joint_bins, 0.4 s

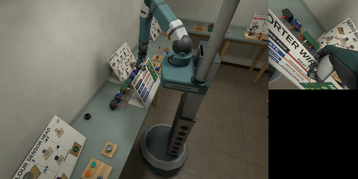R joints 37 50 126 -4 -33, 331 -210 229, -50 -3 -86, 86 -10 -50, 1, tips 17 33 108, 20 49 106, 7 48 66. Torso joints 943. Base. Camera 119 848 1043, 19 -69 -70, -96 -27 0

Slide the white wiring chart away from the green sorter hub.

128 128 128 128 128 51 128 122 127 126 141 129 127 125 134 128 128 128 128
